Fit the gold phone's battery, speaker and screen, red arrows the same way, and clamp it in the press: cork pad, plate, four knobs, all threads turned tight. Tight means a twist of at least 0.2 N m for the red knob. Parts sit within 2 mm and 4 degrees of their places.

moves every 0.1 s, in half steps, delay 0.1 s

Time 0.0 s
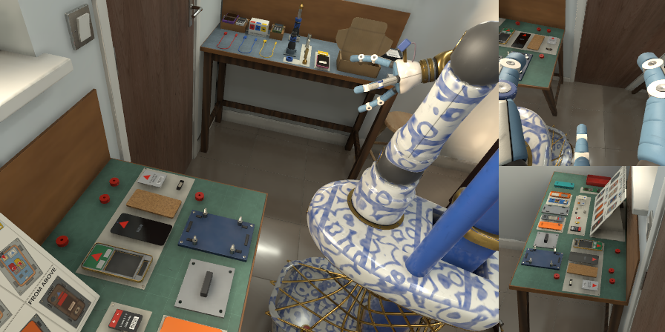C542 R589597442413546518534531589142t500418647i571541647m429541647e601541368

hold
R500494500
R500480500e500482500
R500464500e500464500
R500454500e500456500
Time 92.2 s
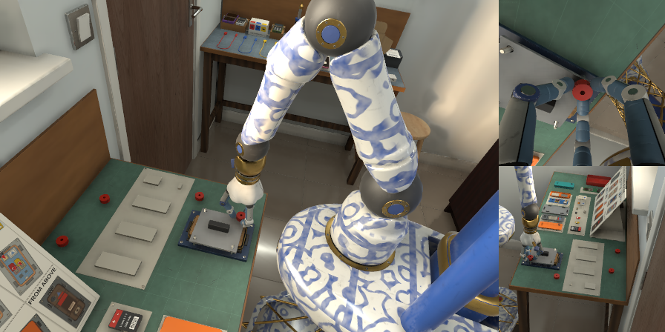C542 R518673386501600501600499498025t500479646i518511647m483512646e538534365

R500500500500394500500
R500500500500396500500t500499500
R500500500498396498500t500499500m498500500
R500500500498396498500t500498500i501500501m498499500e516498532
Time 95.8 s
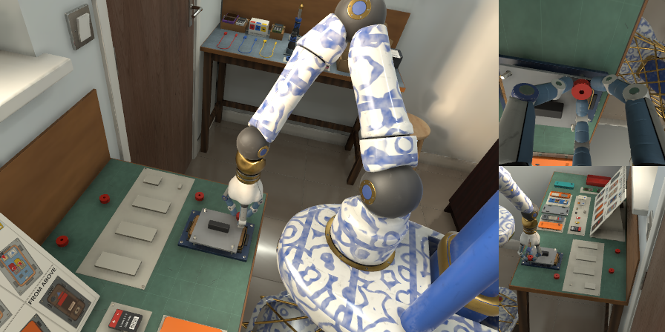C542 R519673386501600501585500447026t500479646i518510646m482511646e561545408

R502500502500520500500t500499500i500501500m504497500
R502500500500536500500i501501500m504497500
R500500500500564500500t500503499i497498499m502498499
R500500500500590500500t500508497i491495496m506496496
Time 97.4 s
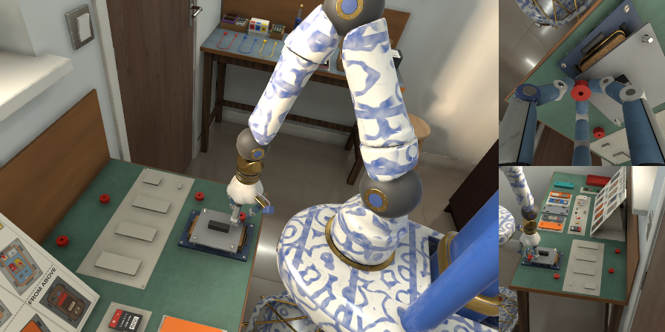C542 R518673386501600501400501507020t500481646i515509646m485509646e548535386

R502500498500604500500
R502500498500604500500
R502500498500604500500
R502500498500604500500
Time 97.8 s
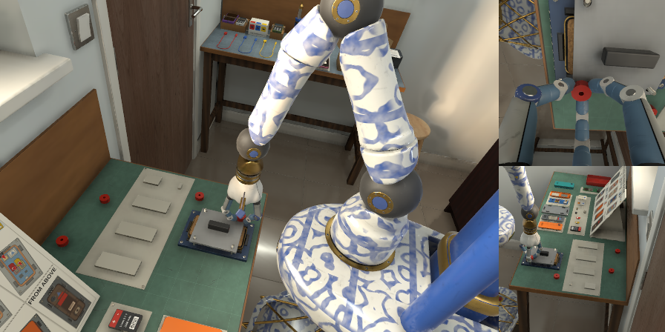C542 R518673386501600501428500569020t500481646i515510646m485509646e546534381

R501500496500604500500
R499500496502604500500
R500500498502604500500i487492493m513490492
R500500498500604502500
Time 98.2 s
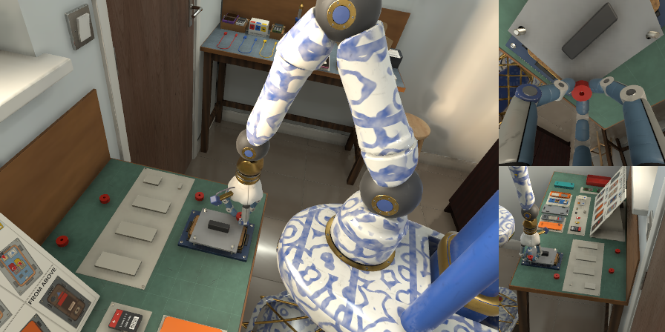C542 R519673386501600501508499600020t500482646i515510646m485510646e542534374

R500500498500604502500e491500483
R500500498500604500500
R500500498500604500500
R500500498502604500500
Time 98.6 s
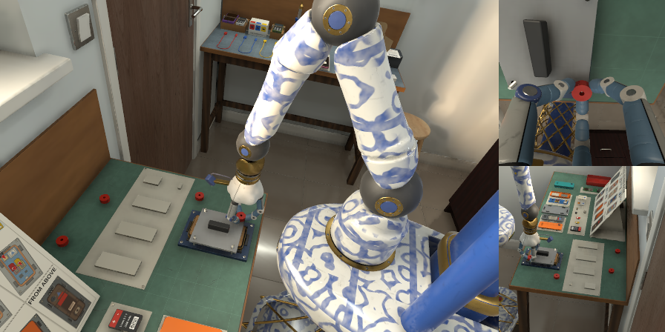C542 R519673386501600501570499572020t500482646i515510646m485509646e541534371

R500500498502602502500
R500500498502602502500
R500500498500604502500e488504480
R500500498500598500500
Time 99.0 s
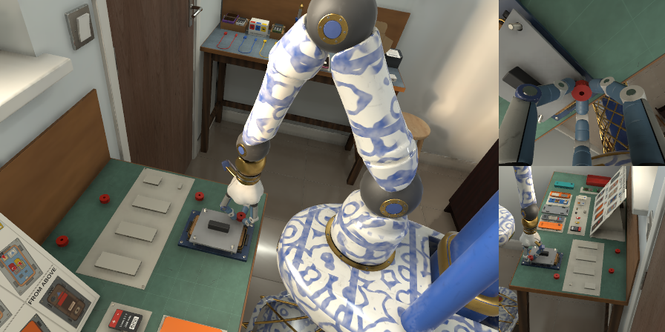C542 R518673386501600501600499492020t500482646i515510646m485510646e538534365

R500500498500560500500
R500500498500520500500
hold
hold
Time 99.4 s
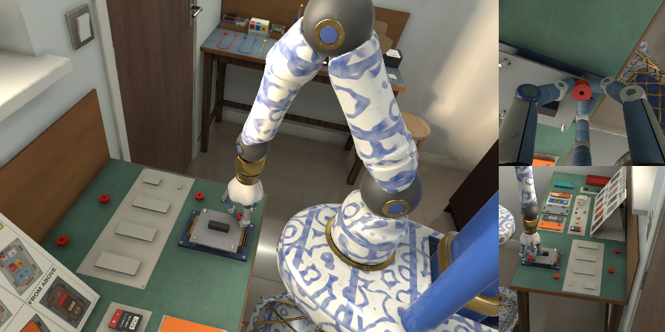C542 R519673386501600501594499465020t500482646i515510646m485509646e536535363

R500500500t500505498i493496497m507495497
R500500500500494500500t500499500i499500500m500500501
R500500500500486500500i501500500m499500500
R500500500500472500500t500499500i502501500m499501500
R498500500500440498500t500498500m498501499
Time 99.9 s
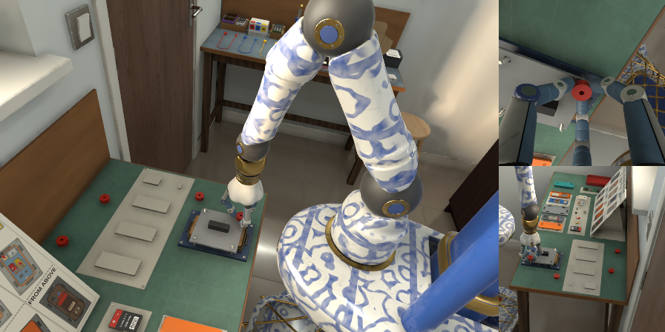C542 R519673386501600501596499473023t500480646i516511646m484510647e537534363

R500500502500410498500t500497500i502501500
R500500500498398498500t500497500i503501500m497502500
R500500500498394498500
R500500500498394500500
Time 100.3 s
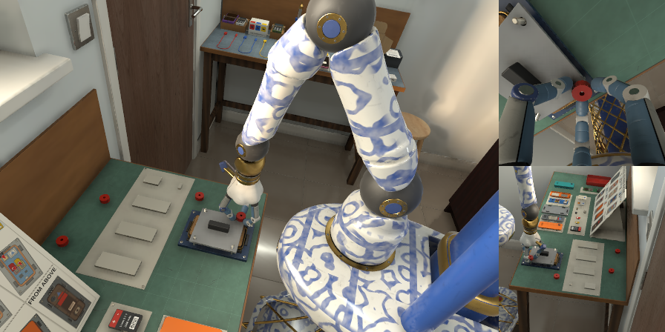C542 R518673386502600501596498529028t500477646i518512646m482511646e538534367

R500498500498396500500t500499500i502500500m498501500
R500498500500396500500t500499500e517498528
R500500500500396498500t500499500
R500500500498396498500m499500500
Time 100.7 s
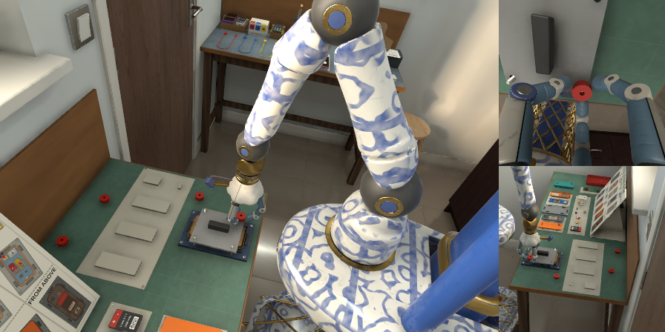C542 R518673386501600502537498593032t500476646i521512646m479512646e542534373

R500500500498396498500
R500500500498396500500
R500500500498394500500
R500500500500394500500
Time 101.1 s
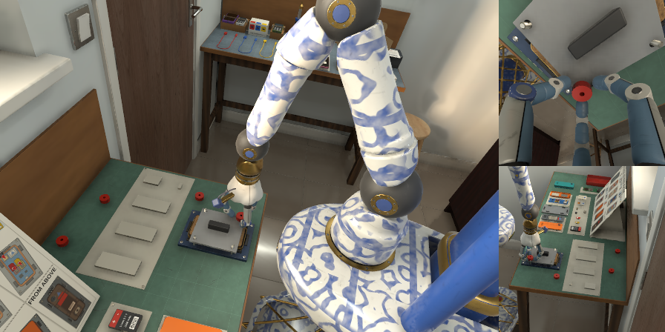C542 R518673386501600501469499595033t500476646i521512646m479512646e544534378

R500500500500396500500
R502498498500396498500
R502498500498396498500
R500500500498396498500
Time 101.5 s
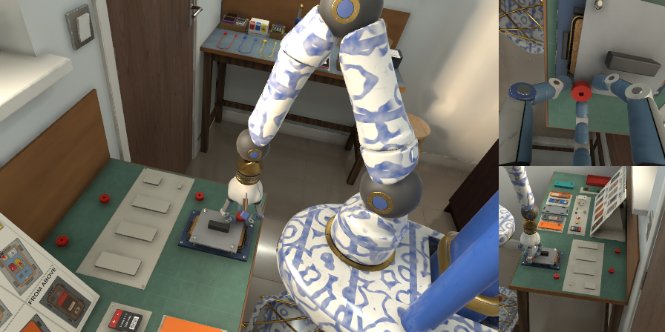C542 R519673386501600501406501534033t500476646i521512646m479512646e547534384

R500500500500396500500i501500500
R500500498500394500500e518508533
R502500500500396498500
R500500502498396500500
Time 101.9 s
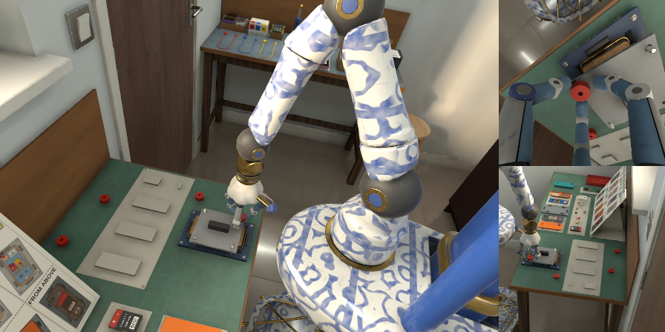C542 R519673386501600501406502465033t500476646i521512646m479512646e550536389

R500500500498396500500
R502500500500396500500
R500500500500394500500
R500500498500394500500
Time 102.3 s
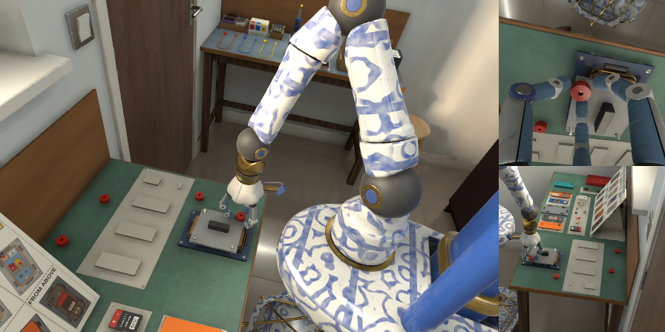C542 R519673386501600501459502409033t500476646i522512646m479512646e554538396

R500498500500396500500
R500498500498396500500
R500500500498394500500e521522537
R500500500500394500500
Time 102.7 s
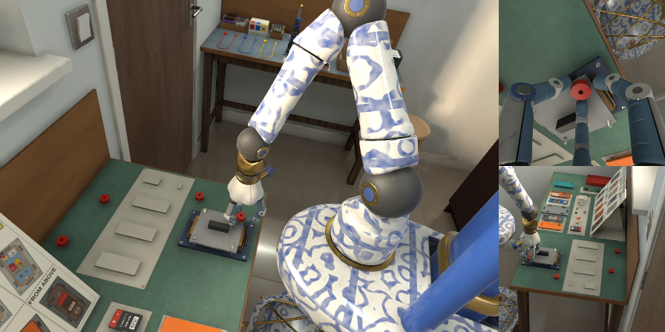C542 R519673386501600501546500411033t500476646i522512646m479512646e559543405

R500500500500402500500
R502500500500440500500
R500500500500478500500
hold
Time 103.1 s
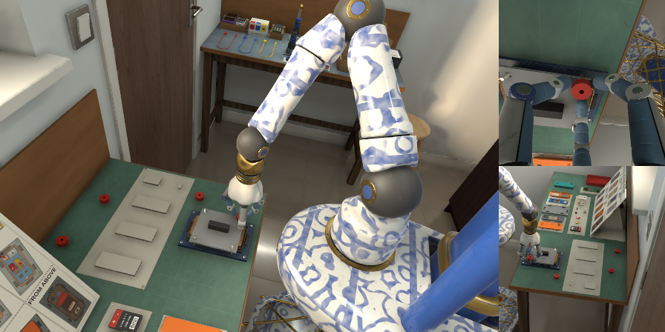C542 R519673386501600501587500450033t500476646i522512646m479512646e560545409

hold
Rt500502500i498499500m502499500
R502500500500502500500t500504500i496498500m504498500
R502500502500506500500t500504500
R500498502500510500500t500504500i496498500m504498500
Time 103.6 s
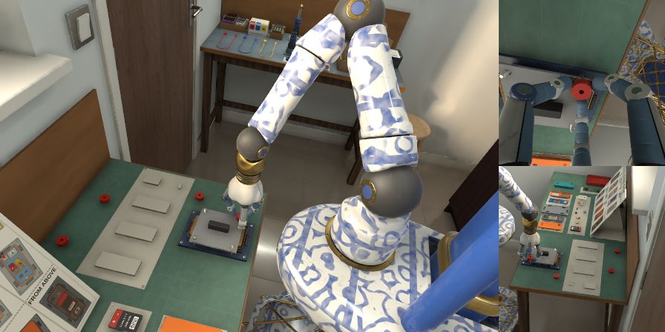C542 R519673386501600501586500450029t500478646i520511646m481511646e560545409

R500498500500520500500t500499500i496498500m504498500
R500500500500536500500i496498500m504498500
R500500500500564500500i496497500m504497500e492492487
R500500500500590500500t500501500i499499500m501499500
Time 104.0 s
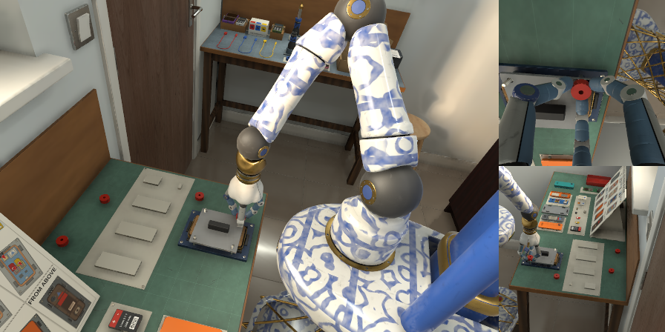C542 R519673386501600501573500432024t500478647i516509647m484510647e559543407

R500500500500602500500t500506498i494497496m506496496
R498500498500604500500t500510496i488494493m511492493
R498500500502604500500t500512495i485492492m515489491e483486471
R498498500502606500500i486493493m513489492
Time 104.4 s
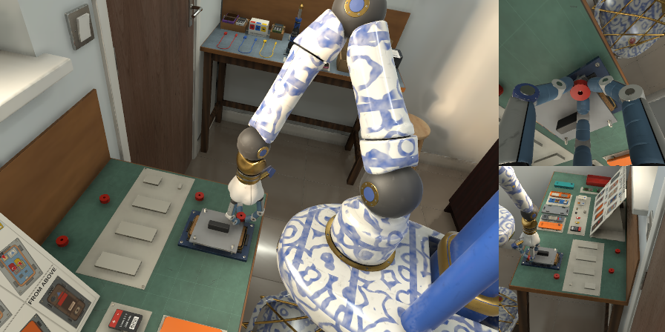C542 R519673386501600501506501400020t500480646i515508646m486511646e556540400

R500498500500606500500
R500498502500604500500
R500498502500604500500
R500498502500604500500m512488492
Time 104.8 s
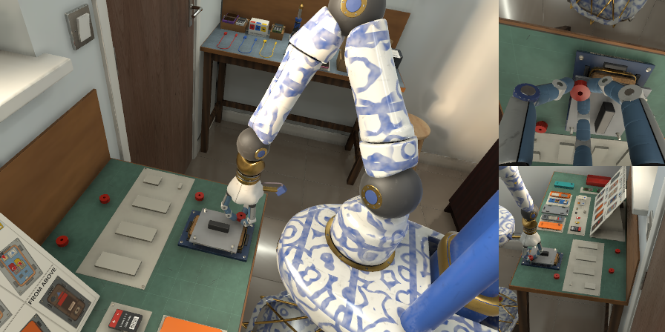C542 R518673386501600501433501426020t500480646i514508646m486511646e552537393

R502500502500606500500
R502500500500606500500e485492474
R502498500500604500500
R502500502500604500500
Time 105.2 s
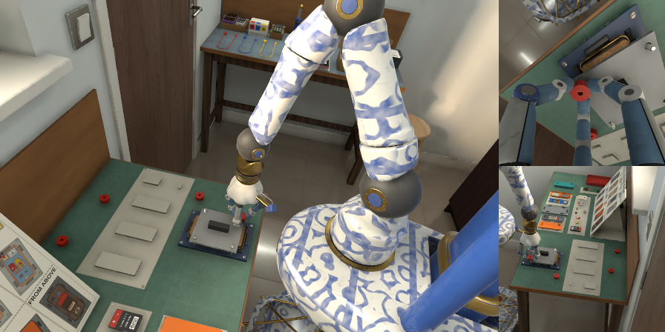C542 R518673386500600501401501486020t500480646i514508646m486511646e549535388

R502500500502604500500
R504498499500604498500
R504500499500604500500
R504500499500606500500
